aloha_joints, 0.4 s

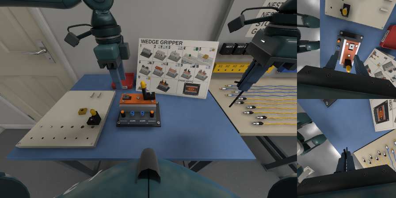R joints 137 61 -103 116 -58 106 -14, 340 -265 1086, 0 -1 -100, 94 -35 0, 4. L joints 132 31 -109 102 127 -85 -25, 402 95 1059, 0 -5 -100, 100 -1 1, 46. Torso joints 312. Base. Head 0 43. Camera 112 0 1245, 73 0 -68, 0 -100 0
[2.306, 0.534, -1.898, 1.789, 2.209, -1.484, -0.444, 0.42, 2.386, 1.071, -1.805, 2.021, -1.013, 1.848, -0.237, 0.04, 0.312, 0.000, 0.000, 0.000, 0.001, 0.751]

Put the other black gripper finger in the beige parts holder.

[2.259, 0.316, -1.863, 1.574, 2.257, -1.450, -0.433, 0.42, 2.386, 1.070, -1.804, 2.019, -1.011, 1.849, -0.236, 0.00, 0.311, 0.000, 0.000, 0.000, 0.002, 0.750]
